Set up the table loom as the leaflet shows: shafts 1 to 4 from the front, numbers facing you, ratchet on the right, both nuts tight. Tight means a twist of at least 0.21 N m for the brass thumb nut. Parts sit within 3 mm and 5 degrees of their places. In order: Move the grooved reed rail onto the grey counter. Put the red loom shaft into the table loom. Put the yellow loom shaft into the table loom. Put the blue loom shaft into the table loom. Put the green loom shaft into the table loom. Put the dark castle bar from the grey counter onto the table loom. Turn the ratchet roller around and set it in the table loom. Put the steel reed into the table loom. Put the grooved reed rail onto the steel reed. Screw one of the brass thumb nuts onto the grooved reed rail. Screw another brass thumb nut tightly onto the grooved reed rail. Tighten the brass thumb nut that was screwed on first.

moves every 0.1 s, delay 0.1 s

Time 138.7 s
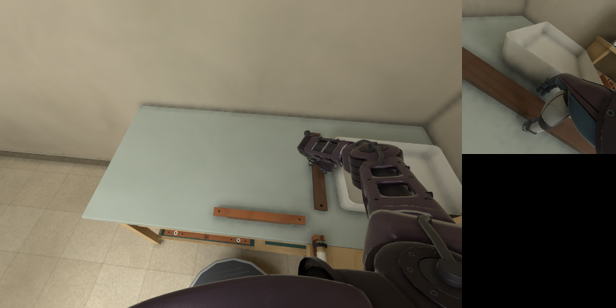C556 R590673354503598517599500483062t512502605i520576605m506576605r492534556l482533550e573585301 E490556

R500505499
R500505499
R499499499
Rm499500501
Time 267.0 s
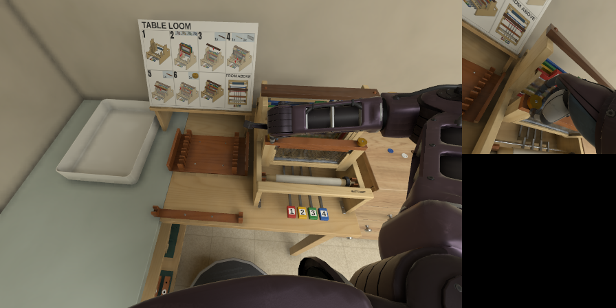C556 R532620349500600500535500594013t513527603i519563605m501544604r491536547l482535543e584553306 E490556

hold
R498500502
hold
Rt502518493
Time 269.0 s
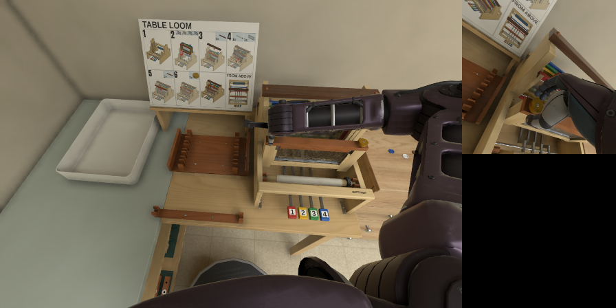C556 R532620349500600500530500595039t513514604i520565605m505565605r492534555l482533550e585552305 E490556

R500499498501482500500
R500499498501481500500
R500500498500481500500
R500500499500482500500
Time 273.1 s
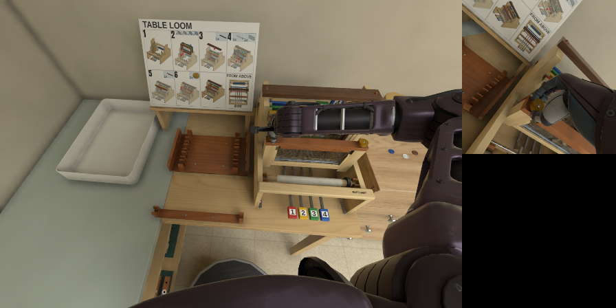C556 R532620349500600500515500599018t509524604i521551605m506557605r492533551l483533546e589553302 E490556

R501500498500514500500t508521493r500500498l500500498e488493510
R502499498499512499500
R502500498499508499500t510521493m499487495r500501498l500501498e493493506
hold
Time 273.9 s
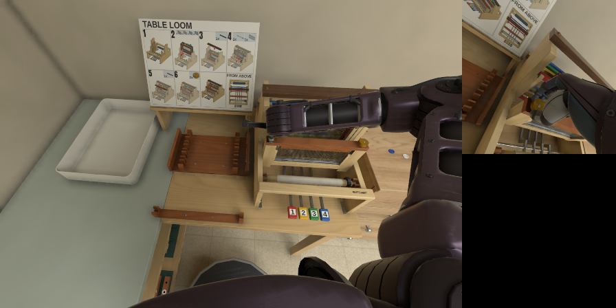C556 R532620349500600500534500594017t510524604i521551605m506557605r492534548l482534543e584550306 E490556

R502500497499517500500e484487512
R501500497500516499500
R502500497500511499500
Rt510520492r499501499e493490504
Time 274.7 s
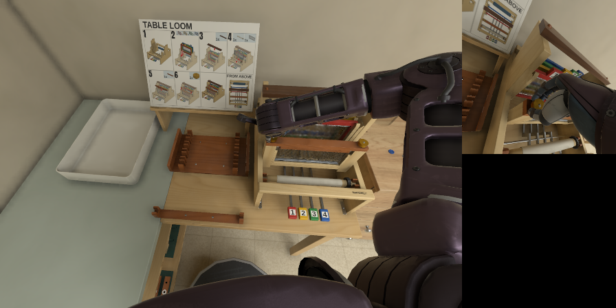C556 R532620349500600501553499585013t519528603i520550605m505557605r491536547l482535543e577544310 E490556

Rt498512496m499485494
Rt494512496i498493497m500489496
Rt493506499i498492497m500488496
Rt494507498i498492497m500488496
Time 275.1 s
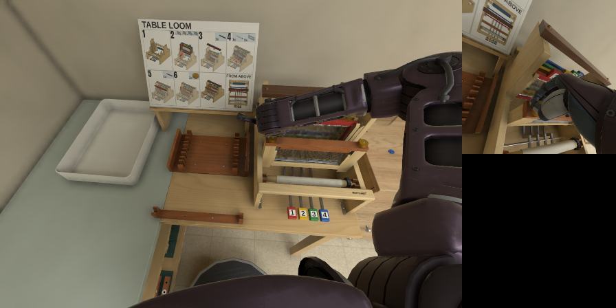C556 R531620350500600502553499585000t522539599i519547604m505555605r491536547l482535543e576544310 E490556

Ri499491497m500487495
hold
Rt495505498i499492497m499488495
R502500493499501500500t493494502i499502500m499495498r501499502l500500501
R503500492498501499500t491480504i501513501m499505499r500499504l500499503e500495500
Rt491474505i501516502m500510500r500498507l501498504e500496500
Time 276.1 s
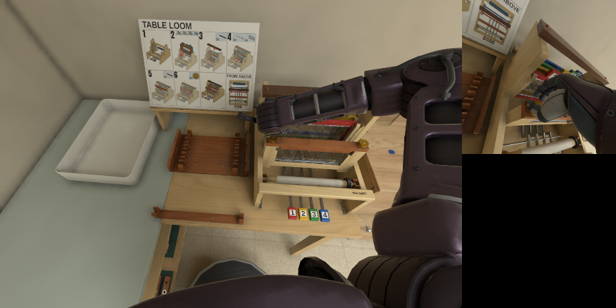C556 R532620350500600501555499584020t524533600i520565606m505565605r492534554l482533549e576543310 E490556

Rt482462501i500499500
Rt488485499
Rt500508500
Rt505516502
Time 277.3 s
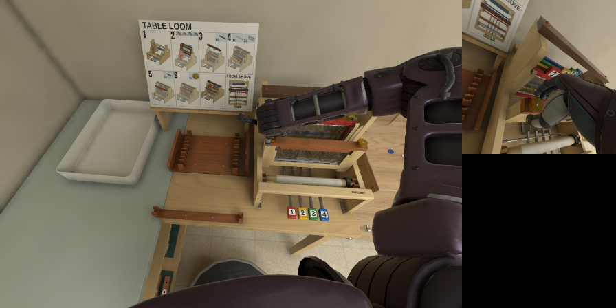C556 R532621349500600500554500584038t512514604i520565606m505565605r492534555l482533550e575543311 E490556

R504478499500497500500e509481493
R516482498500490500500e522486484
R528490497500484500500
R533496497500481500500
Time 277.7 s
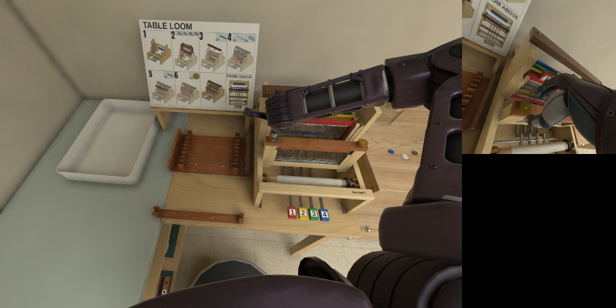C556 R535614349500600500549500587038t512514604i520565606m505565605r492534555l482533550e579537308 E490556

R534498497501480500500e546513461
R534499497501480500500e544521457
R534499497501481499500e540521455
R535500496500481499500e533518456
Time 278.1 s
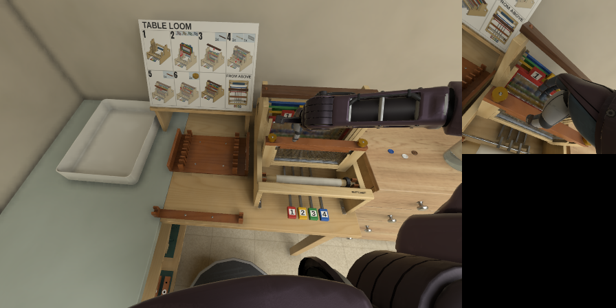C556 R550613348500600501520499598038t512514604i520565606m505565605r492534555l482533550e596540294 E490556

R536500496500481500500e527513456
R536500496500481500500e522510460
R535499497500480500500
R535499497500480499500
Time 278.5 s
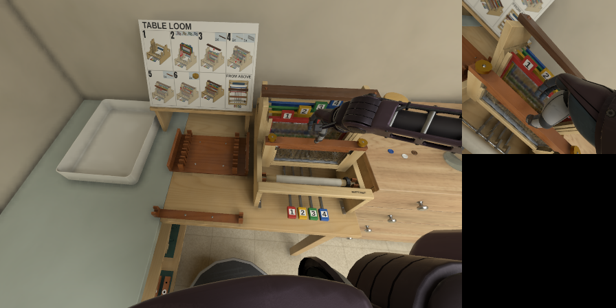C556 R564613347500600500494500600038t512514604i520565606m505565605r492534555l482533550e607546277 E490556

R536499497500480499500
R536500497500481499500
R535500497500481500500
R535500497500480500500
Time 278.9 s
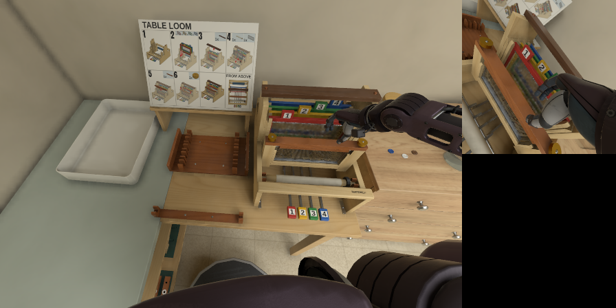C556 R580613346500600500467500594038t512514604i520565606m505565605r492534555l482533550e612548267 E490556

R535500497500480499500
R535499497500480499500
R533500497500481500500
R529502497500483500500
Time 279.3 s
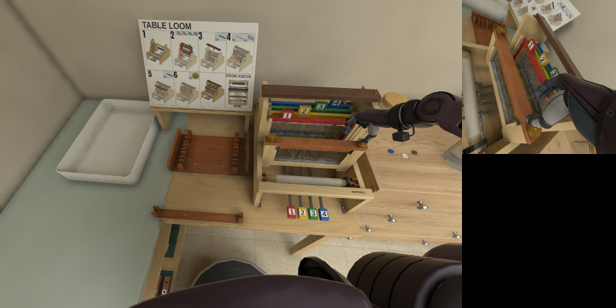C556 R594613345500600500443500582038t512514604i520565606m505565605r492534555l482533550e612549264 E490556

R522506498500486499500
R512511499500492499500
R504514500
R500514499
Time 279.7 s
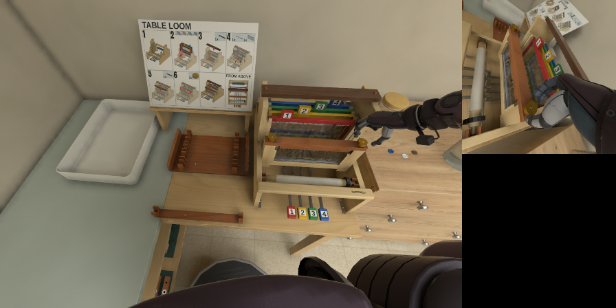C556 R602616345500600500431500572038t512514604i520565606m505565605r492534555l482533550e611549268 E490556

R499510499
R498506499
hold
R498501499
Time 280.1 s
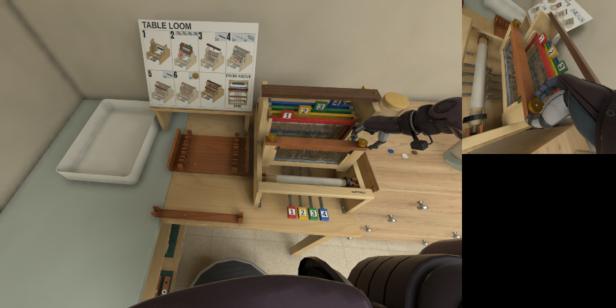C556 R603620345500600500431500572038t512514604i520565606m505565605r492534555l482533550e610549270 E490556

R499500499500499500500
hold
hold
R498499500t500503500i500496500m500496500
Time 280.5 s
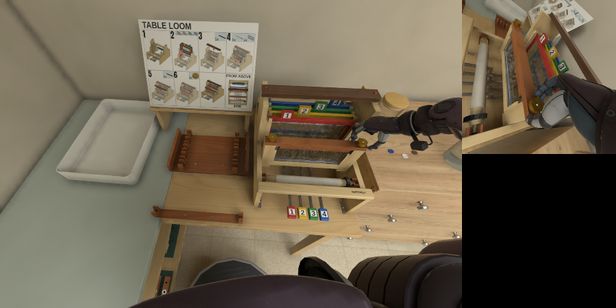C556 R603620345500600500430500571038t512514604i520565606m505565605r492534555l482533550e610549270 E490556

R498499501500501500500t500504500i500494500m500495500
R498499500500505500500t500504500m500495500
R498500500500509500500t500504500i500494500m500495500
R498499499500514500500t500504500i500494500m500495500
R499499499500519500500t500504500i500494500m500495500
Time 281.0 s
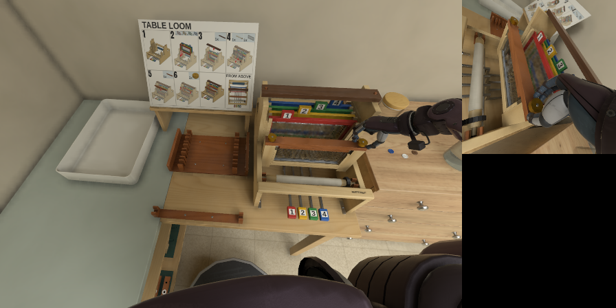C556 R602620345500600500433500574030t513517604i520559606m505560605r492534555l482533550e611549269 E490556

R499499499500522500500t500504500i500494500m500495500
R500499499500522500500t500501500i500498500m500499500
R499499499500522500500t501509498i499494498m500495498r500500499l500500499
R499500499500523500500t503518495i498490496m500492496r500500497l500500498
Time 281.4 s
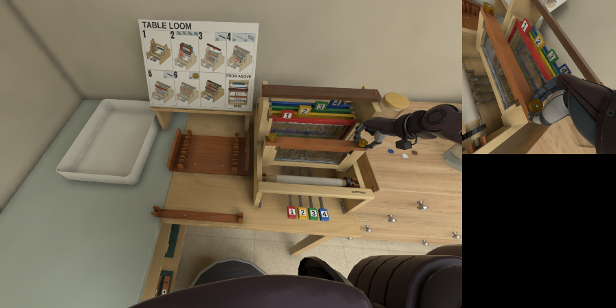C556 R602620345500600500455500589023t512520605i520555606m505556606r492534555l482533550e612550264 E490556

R499500499500522500500l501500498
R499499499500520500500t505515496l501501498
R499499499500519500500t506516496r500500498l501501498
R499499499500519500500t507518494i498490496m499491496r500500498
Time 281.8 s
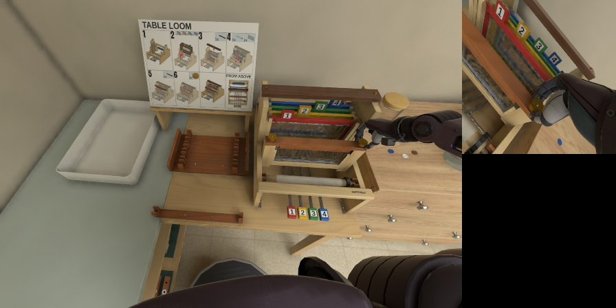C556 R602620345500600500487500599020t509522604i520554605m506555605r492534553l482533548e613550261 E490556

R499499499500518500500t508521493i498488496m499490496r500500498l500500498
R499499499501518500500t508521493m499489496r500500498l500500498
R499498500501517500500r500500498
R499498500500516500500t509521493i497487496r500500498l500500498
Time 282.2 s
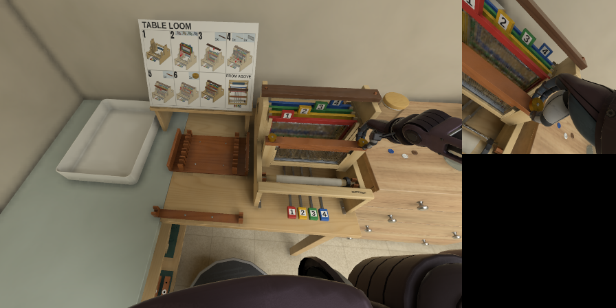C556 R602620345500600500512500599019t509523604i521554605m505555605r492534550l482534545e613550261 E490556

R499499500500514500500
R499499500500513500500
R500499499500509500500t510522492m500489495r500501499l500501499
hold
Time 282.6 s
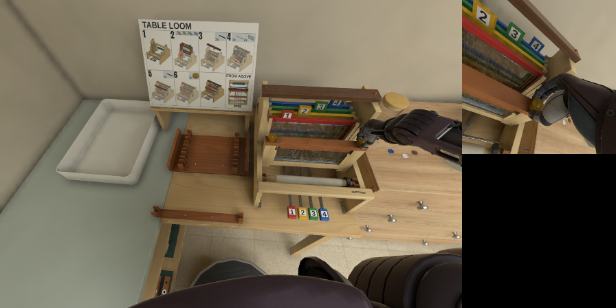C556 R602620345500600500531500595018t513523604i521552605m505555605r492534548l482534544e613550263 E490556

hold
Rt505520493i497490496r500501499
hold
R501499498500504500500
R501499498500509500500
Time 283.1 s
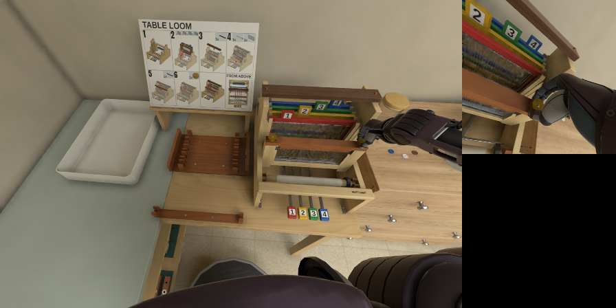C556 R602620345500600500534500594018t514523604i520552605m505556605r492535547l482535543e613550263 E490556

R502499498500514500500
R501499498500516500500
R501499498500516499500
R501499498499516499500
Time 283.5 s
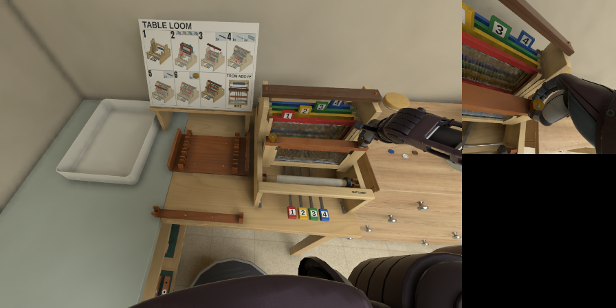C556 R602620345500600501550500586018t513523604i520552605m506556605r492535547l482535543e613549265 E490556

R501499498499514500500
hold
Rm499487495r499501500
hold
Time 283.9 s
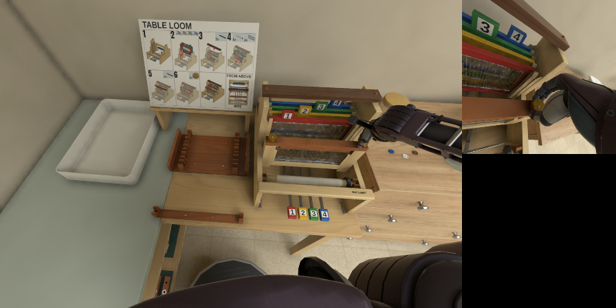C556 R602620345500600500562500579018t511523604i520552605m506557605r492535547l482535543e612549268 E490556

hold
R499499498500500500500
hold
R500499498
hold
R499499499500500500500
Rt508520493i499491497m499486494
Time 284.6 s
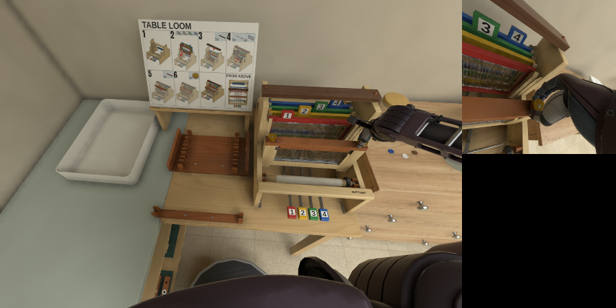C556 R602620345500600501561500579018t511523604i519551605m506557605r491536547l482535543e611549268 E490556

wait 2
Rt506515495i499494498m499490496
R500498498500501500500t502504499i499499499m500497499
R502498497499502499500t500499500i499502500m500501500
Rt500497500i499503500m500503500
Rt500495500i500506500m500505500
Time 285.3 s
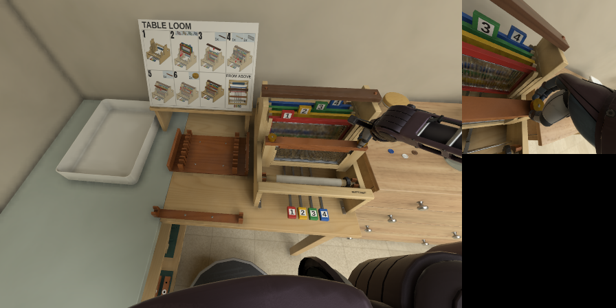C556 R602620345500600500562500579021t512522604i520553605m506558605r491536547l482535543e611549268 E490556

Rt500490500i500512500m500510500r500500503l501498502
Rt501492501i499513500m500506500r500498505l500498504
Ri499509500r500499503l500499503
Rt501499500i500502500r500499504l500500502
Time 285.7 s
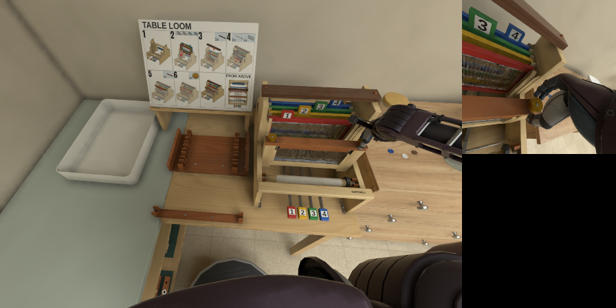C556 R602620345500600500562500578039t512514604i520564605m506566606r491536550l482533545e611549268 E490556

Rm499499500r500499504l501500501
Ri500498500r500499503l501500501
Rr500499502l500500501
R499496500i500499500l500500501
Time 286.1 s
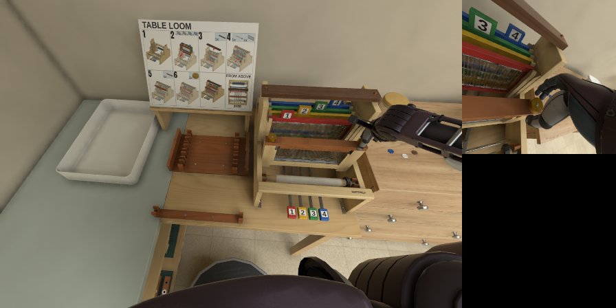C556 R602620345500600500562500578041t513513604i520566605m505566605r491534554l482533547e611549268 E490556

R499486500r500500501l500500501
R500476497501499500500l501500501
R506469486501497500500l501500501
R513469473500494500500l500500502
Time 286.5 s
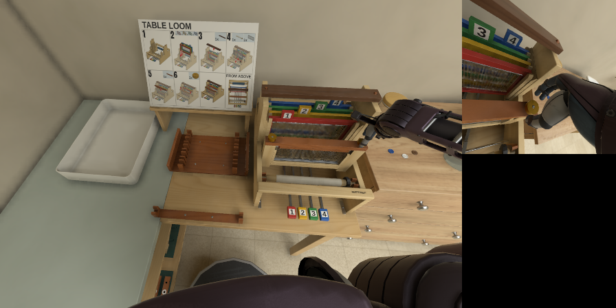C556 R603615345500600500562500578040t513513604i520566605m505565605r491534555l482533548e612549266 E490556

R520478461500490500500
R524489454500488500500l500500501
R526494452500488500500e500507438
R525495453499488500500e495508442
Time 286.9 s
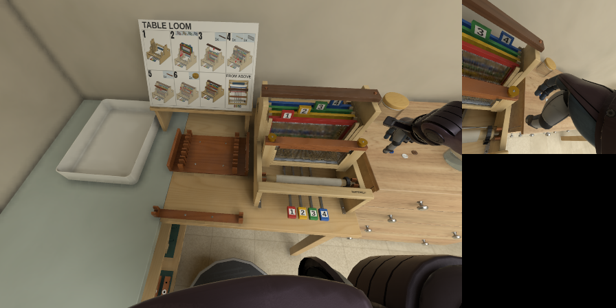C556 R610606331500600501552499585040t513513604i520566605m505565605r491534555l482533550e615550246 E490556

R524495454499488500500
R523496457500489500500
R519497465500492500500
R513497477500494500500
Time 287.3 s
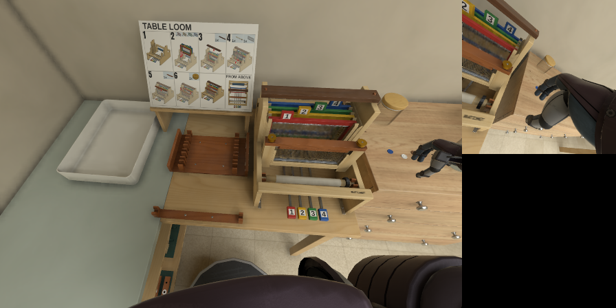C556 R621605312500600500537500593040t513513604i520566605m505565605r491534555l482533550e612552224 E490556

R506498489
hold
R499500501
hold
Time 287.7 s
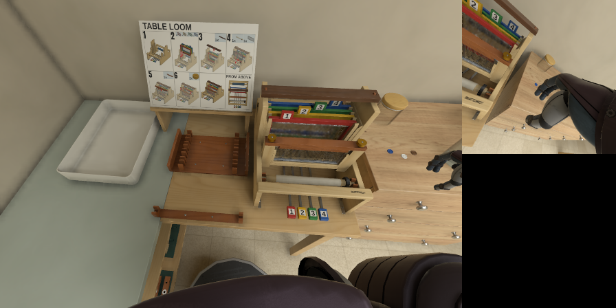C556 R624604306500600501532499595040t513513604i520566605m505565605r491534555l482533550e610551217 E490556

hold
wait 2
R498500502
hold
hold
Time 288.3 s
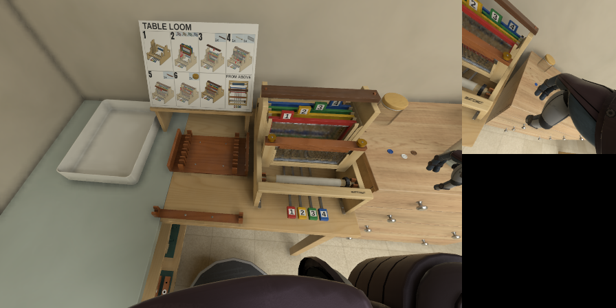C556 R624604306500600501533500595040t513513604i520566605m505565605r491534555l482533550e610551218 E490556

hold
hold
hold
hold
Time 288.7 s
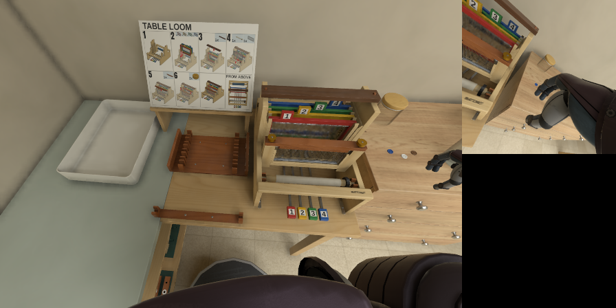C556 R624604306500600501533500595040t513513604i520566605m505565605r491534555l482533550e610551218 E490556

hold
hold
hold
hold
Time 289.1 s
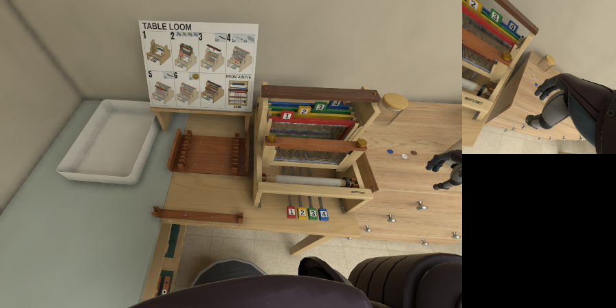C556 R624604306500600501533500595040t513513604i520566605m505565605r491534555l482533550e610551218 E490556

done
